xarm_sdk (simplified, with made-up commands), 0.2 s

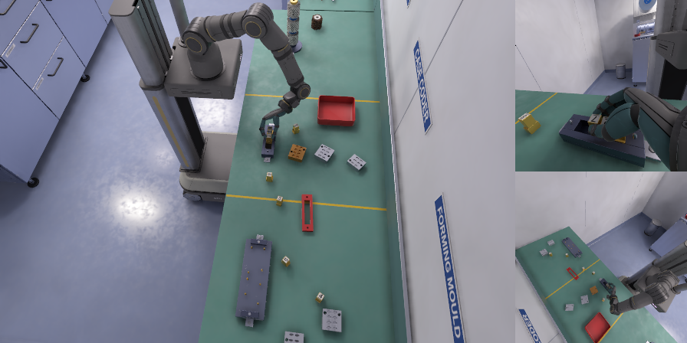R 339 -252 48, -1 -81 -59, -100 3 -2, 13, tips 12 27 105, 20 53 105, 5 53 105. Base. Camera 449 -1013 1142, -11 48 -87, 99 12 -6
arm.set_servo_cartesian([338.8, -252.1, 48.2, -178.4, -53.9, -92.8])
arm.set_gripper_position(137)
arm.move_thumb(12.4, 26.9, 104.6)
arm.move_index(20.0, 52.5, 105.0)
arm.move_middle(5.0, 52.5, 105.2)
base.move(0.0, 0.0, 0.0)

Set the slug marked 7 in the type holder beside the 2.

arm.set_servo_cartesian([338.8, -249.8, 46.7, -178.7, -53.6, -92.6])
arm.set_gripper_position(5)
arm.move_thumb(13.9, 43.0, 99.5)
arm.move_index(18.9, 45.4, 102.6)
arm.move_middle(4.5, 44.4, 101.5)
